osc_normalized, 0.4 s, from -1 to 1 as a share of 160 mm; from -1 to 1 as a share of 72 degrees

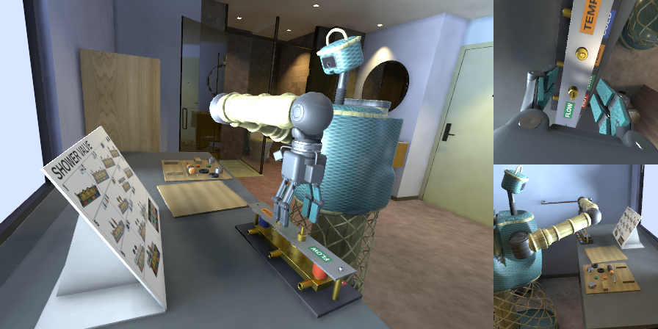R 644 348 119, 1 1 -100, -98 21 -1, 69. Base. Camera 1056 693 364, -58 -78 -25, -81 58 9

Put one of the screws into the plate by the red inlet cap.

[-0.006, -0.026, -0.061, 0.001, 0.002, 0.055, -0.23, 0.000, 0.000, 0.000]
